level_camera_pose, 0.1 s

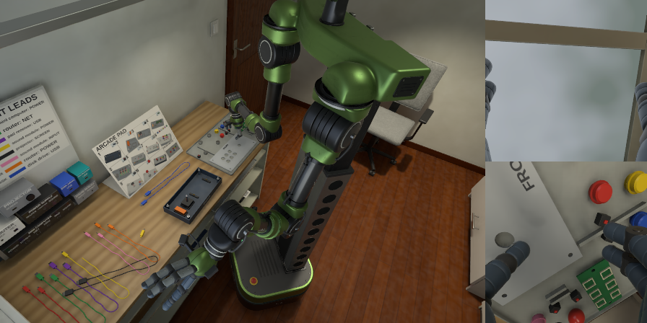R 15 1109 1317, -16 95 26, -59 -30 75, 67, tips 0 -43 145, 12 42 147, -12 41 146. L -138 679 226, -73 13 -67, 9 99 8, 126, tips 0 75 145, 12 -74 147, -12 -74 147. Base. Camera 1184, 5 72 70, 100 -7 0
R504777579484595526441470575067t500500500i500500500m500500500 L465670307427513433509599508126t500500500i500500500m500500500 B500500500

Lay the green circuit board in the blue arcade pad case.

R512779597492598519426481565068i500501500
